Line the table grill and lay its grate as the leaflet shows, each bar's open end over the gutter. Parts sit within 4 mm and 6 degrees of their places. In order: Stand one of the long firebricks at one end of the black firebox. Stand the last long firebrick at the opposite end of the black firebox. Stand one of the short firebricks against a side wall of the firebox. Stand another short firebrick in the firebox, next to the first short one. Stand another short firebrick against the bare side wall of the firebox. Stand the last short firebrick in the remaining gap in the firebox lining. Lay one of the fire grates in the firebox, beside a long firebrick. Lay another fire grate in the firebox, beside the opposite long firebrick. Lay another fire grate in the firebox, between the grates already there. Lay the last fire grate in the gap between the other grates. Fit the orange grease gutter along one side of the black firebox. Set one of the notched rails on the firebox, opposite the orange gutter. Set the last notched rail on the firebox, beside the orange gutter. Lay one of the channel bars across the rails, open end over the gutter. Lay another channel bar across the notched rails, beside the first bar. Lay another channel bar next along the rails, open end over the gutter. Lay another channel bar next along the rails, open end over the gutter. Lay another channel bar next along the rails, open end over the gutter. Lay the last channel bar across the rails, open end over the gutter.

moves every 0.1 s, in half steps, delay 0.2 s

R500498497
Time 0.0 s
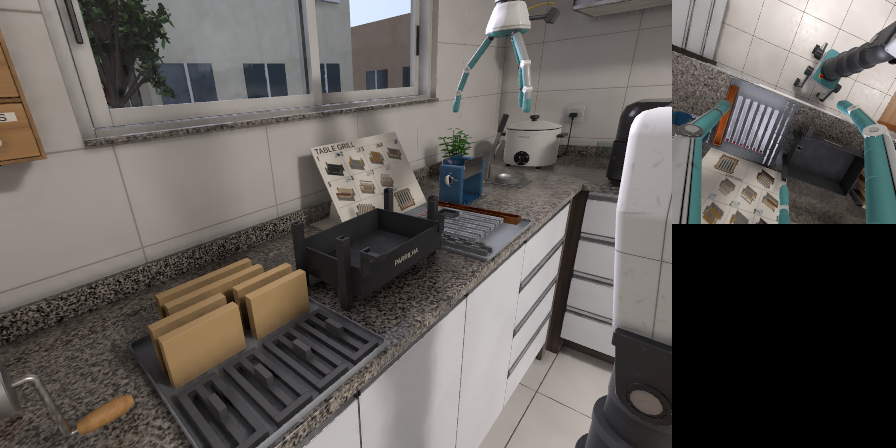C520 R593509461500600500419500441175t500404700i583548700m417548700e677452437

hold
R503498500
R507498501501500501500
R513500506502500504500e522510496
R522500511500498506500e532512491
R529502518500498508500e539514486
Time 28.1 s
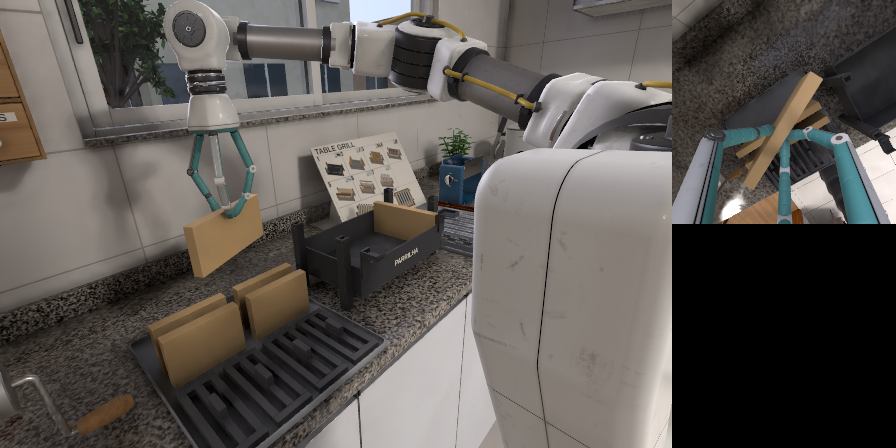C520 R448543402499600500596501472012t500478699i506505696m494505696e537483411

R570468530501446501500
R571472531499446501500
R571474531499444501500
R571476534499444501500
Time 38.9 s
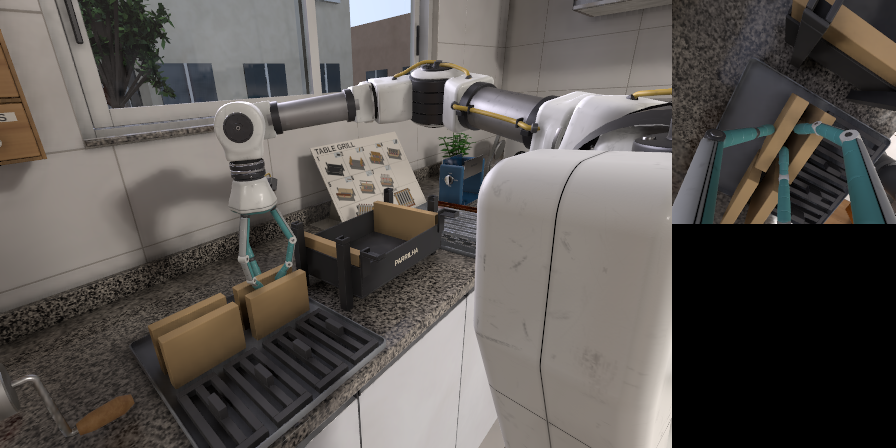C520 R459579402500600500570500429030t500479700i519511699m481511700e545500421

Rt500517495i481489493m519489493
Ri486490496m514490495
Rt500516495i493491498m507490497
Rt500515496i498490499m502490498
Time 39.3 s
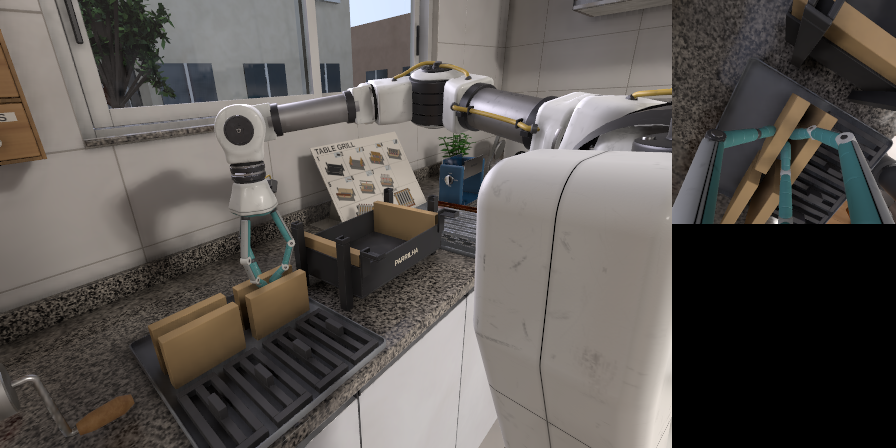C520 R459580402500600500570500429014t500480698i507508696m494508696e545500421

Ri499490498m501489498
Ri499489498m501488498
hold
R501498499t500516495i500489498m501488498
hold
Ri501489498m499488498
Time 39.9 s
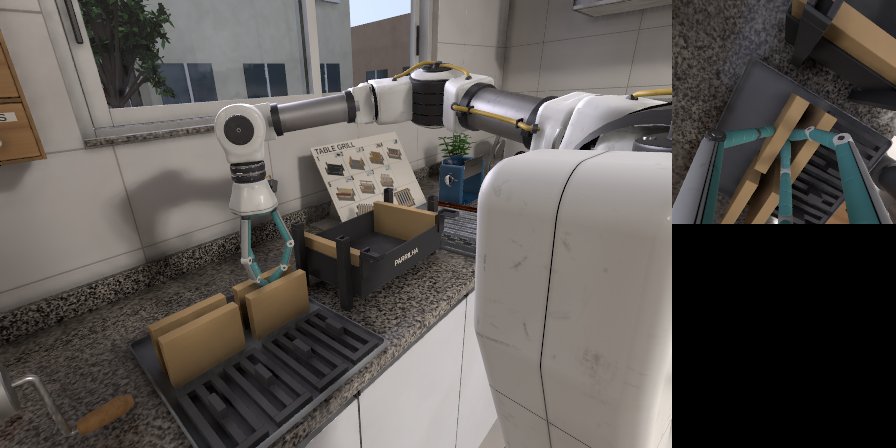C520 R459580402500600500570500429014t500479699i507507696m493507697e545500421

hold
Ri502488499m499487498
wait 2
R500486497
R500472497
R500442497
R498412496t500518494i503489498m498488498
R500378497
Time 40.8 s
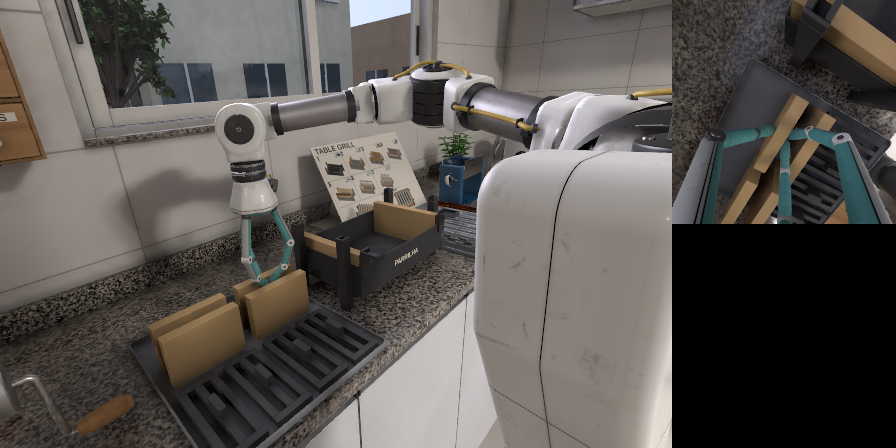C520 R459579402500600500570500429014t500479699i508506697m493506697e546500421

R501358499
R509346508
R520346520
R538356542503500500500
